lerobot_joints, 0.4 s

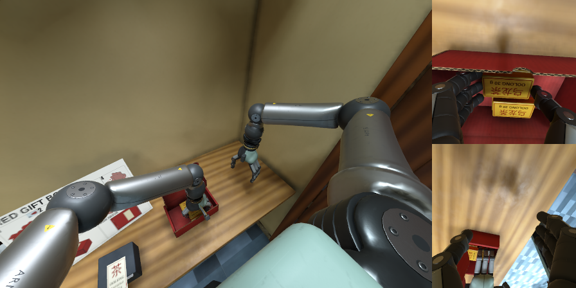R joints 101 70 -116 103 -73 8 -80, 457 -406 959, -5 13 -99, -93 -38 0, 102, tips 0 -60 145, 23 59 147, 0 59 147, -23 58 147. L joints 79 -16 -116 68 -65 -9 87, 465 -141 826, 13 0 -99, -2 100 0, 75, tips 0 52 145, 23 -41 146, 0 -41 146, -23 -40 146. Torso joints 814. Base. Camera 127 -47 1549, 64 -39 -66, -52 -86 0
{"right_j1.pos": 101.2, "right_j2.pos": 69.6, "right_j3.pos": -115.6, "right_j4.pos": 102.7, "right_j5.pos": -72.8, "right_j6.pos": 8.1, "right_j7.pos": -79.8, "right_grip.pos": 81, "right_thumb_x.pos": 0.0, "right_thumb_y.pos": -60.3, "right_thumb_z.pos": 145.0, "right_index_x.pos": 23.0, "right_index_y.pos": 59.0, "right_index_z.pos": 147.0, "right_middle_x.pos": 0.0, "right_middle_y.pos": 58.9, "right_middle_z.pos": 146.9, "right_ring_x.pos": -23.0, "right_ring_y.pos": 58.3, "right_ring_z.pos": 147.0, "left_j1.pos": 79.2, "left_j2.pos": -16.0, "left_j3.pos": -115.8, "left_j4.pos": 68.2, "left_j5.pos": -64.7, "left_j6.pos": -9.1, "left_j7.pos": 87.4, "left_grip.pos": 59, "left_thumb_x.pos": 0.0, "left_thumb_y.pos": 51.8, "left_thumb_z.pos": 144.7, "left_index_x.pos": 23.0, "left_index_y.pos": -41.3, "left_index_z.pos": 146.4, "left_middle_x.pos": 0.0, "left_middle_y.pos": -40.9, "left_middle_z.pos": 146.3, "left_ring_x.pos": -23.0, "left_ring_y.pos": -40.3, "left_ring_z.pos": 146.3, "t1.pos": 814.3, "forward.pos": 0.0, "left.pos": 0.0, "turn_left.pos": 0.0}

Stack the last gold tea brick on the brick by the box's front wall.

{"right_j1.pos": 100.8, "right_j2.pos": 68.1, "right_j3.pos": -115.3, "right_j4.pos": 101.4, "right_j5.pos": -72.6, "right_j6.pos": 8.5, "right_j7.pos": -79.6, "right_grip.pos": 62, "right_thumb_x.pos": 0.0, "right_thumb_y.pos": -47.0, "right_thumb_z.pos": 144.9, "right_index_x.pos": 23.0, "right_index_y.pos": 47.0, "right_index_z.pos": 146.9, "right_middle_x.pos": 0.0, "right_middle_y.pos": 46.9, "right_middle_z.pos": 146.9, "right_ring_x.pos": -23.0, "right_ring_y.pos": 46.4, "right_ring_z.pos": 147.0, "left_j1.pos": 79.5, "left_j2.pos": -16.0, "left_j3.pos": -115.7, "left_j4.pos": 68.3, "left_j5.pos": -64.9, "left_j6.pos": -8.9, "left_j7.pos": 87.5, "left_grip.pos": 61, "left_thumb_x.pos": 0.0, "left_thumb_y.pos": 52.7, "left_thumb_z.pos": 144.7, "left_index_x.pos": 23.0, "left_index_y.pos": -42.7, "left_index_z.pos": 146.6, "left_middle_x.pos": 0.0, "left_middle_y.pos": -42.5, "left_middle_z.pos": 146.5, "left_ring_x.pos": -23.0, "left_ring_y.pos": -41.0, "left_ring_z.pos": 146.0, "t1.pos": 814.3, "forward.pos": 0.0, "left.pos": 0.0, "turn_left.pos": 0.0}
